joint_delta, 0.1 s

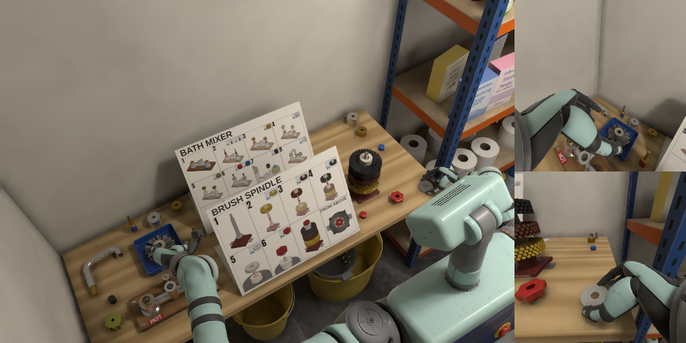R joints -3 23 22 122 77 -79 55, 428 -321 11, 26 67 -69, 93 -37 0, 26, tips 13 13 104, 13 65 105, 6 38 53. L joints 107 117 -100 113 -132 47 -76, 515 503 261, 66 -35 -66, -47 -88 0, 41, tips 13 -2 104, 12 -76 106, 5 -37 62. Torso joints 232. Base. Camera -192 533 1347, 57 -24 -78, -49 -87 -9

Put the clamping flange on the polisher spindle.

R508521500518510482539484t501519496i502483496m500500500 L500501500500500500500499t500500500i500500500m500500499 B500500500
